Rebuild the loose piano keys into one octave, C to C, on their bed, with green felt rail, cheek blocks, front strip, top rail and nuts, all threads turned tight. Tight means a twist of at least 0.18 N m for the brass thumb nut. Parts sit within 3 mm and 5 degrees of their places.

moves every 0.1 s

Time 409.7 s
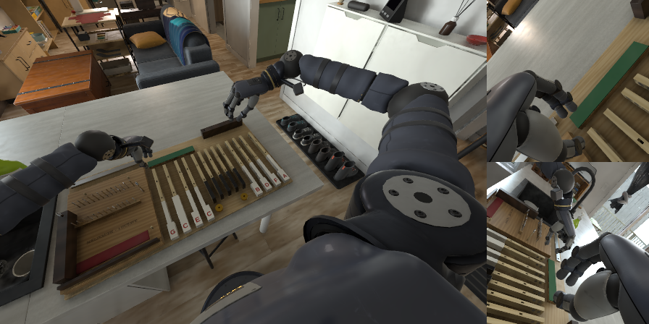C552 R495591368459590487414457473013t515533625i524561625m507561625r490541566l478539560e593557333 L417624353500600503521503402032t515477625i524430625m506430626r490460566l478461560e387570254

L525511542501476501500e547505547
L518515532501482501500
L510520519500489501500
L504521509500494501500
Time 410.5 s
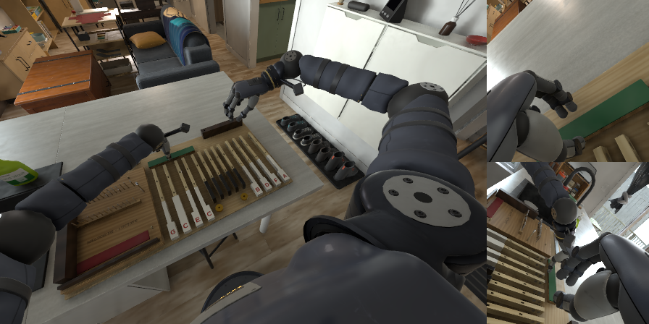C552 R495591368459590487414457473013t515533625i524561625m507561625r490541566l478539560e593557333 L425636368498600503548504412032t515477625i524430625m506430626r490460566l478461560e408576270

hold
hold
L500503500
L500507500
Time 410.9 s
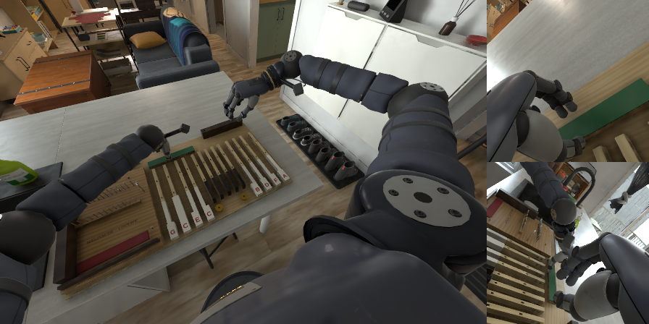C552 R495591368459590487414457473013t515533625i524561625m507561625r490541566l478539560e593557333 L425636368498600503548504413032t515477625i524430625m506430626r490460566l478461560e408576270

L501509499
L500509499
L500507500
L500505500
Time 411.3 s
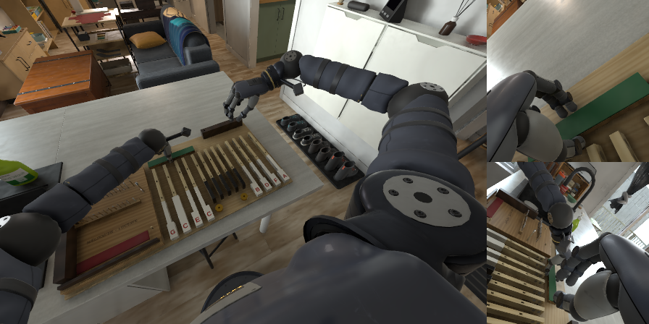C552 R495591368459590487414457473013t515533625i524561625m507561625r490541566l478539560e593557333 L425640368498600503548504412032t515477625i524430625m506430626r490460566l478461560e409578270

hold
hold
Lt500495500i500504500m500505500
Lt500494500m500506500
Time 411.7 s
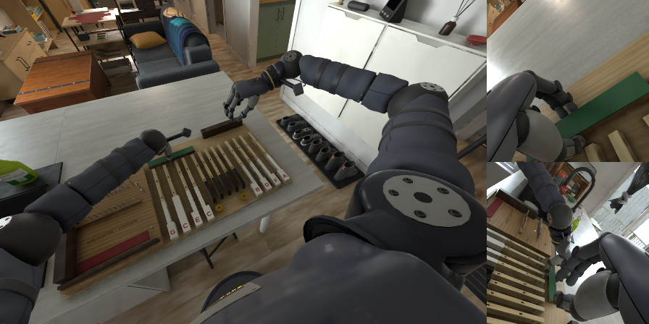C552 R495591368459590487414457473013t515533625i524561625m507561625r490541566l478539560e593557333 L425640368498600503548504412028t515475625i524432625m506432626r490460566l478461560e409579270

Li500505500m500506500
Lt500496499i499501500m500502499
Lt501489497i499504499m500505497r500500498l501500498
Lt501482495i499507498m499508496r500500497
Lt501482495i499508498r500500497l501500497
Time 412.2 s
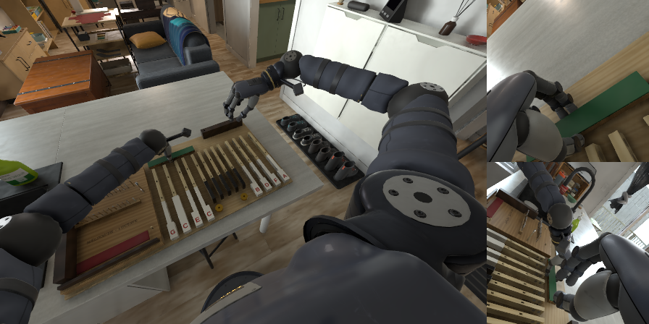C552 R495591368459590487414457473013t515533625i524561625m507561625r490541566l478539560e593557333 L425640368498600503548504412025t515473624i524433625m506433625r490460564l479461558e409579270

Lt501482495i499509498m500510497r500500497
Lr500500497l501500498
Lr500500497l500500498
Lr500500497l500500498
hold
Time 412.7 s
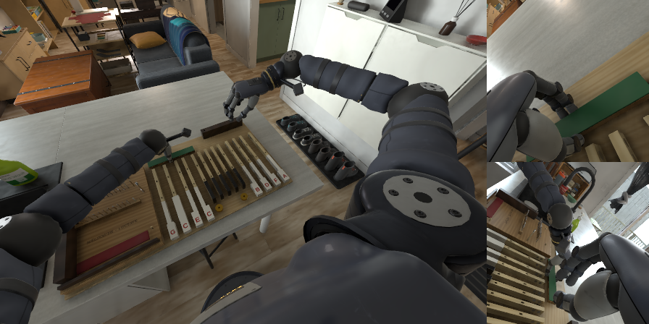C552 R495591368459590487414457473013t515533625i524561625m507561625r490541566l478539560e593557333 L425640368498600503548504413025t515473624i524433625m507433626r490460560l479460555e409579270

L500495500r500499497l500499498
L499490499
L496484497
L493480494t502482495r500499499l500499498e487488496
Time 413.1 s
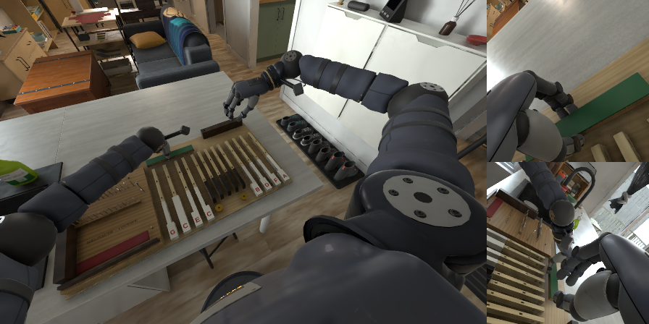C552 R495591368459590487414457473013t515533625i524561625m507561625r490541566l478539560e593557332 L425637367498600503548504413025t515473624i524433625m507433626r490459557l478460553e407577270

L484478487
L472480479
L461486471r500498499
L453491465e461493463
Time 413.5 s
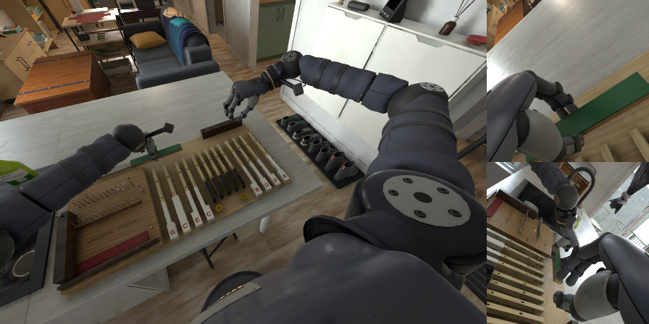C552 R495591368459590487414457473013t515533625i524561625m507561625r490541566l478539560e593557332 L414629359498600504548504413025t515473624i524433626m507433626r490458556l478459551e395573261

L450494462e462493458
L450494461e466493456
L451495462e471494456
L452496464500500499500e475493456
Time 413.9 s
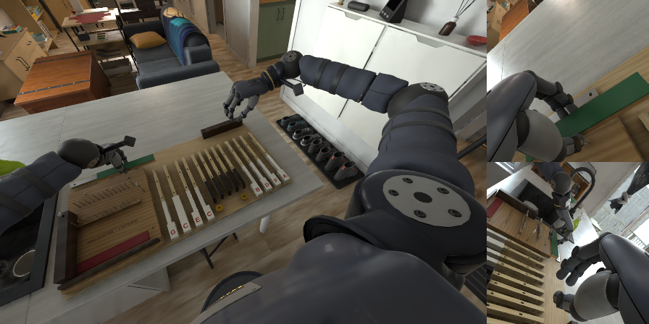C552 R495591368459590487414457473013t515533625i524561625m507561625r490541566l478539560e593557333 L393626343498600504548504413025t515473624i524433626m507433626r490457556l478459551e380570243

L459500469
L468505476
L481510485
L490512493
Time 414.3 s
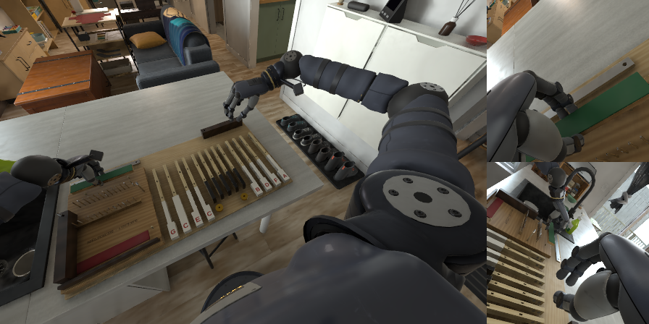C552 R495591368459590487414457473013t515533625i524561625m507561625r490541566l478539560e594557333 L379628333499600504548504413025t515473624i524433626m507433626r490457556l478459551e375570231

L497511498
L499508499
hold
hold
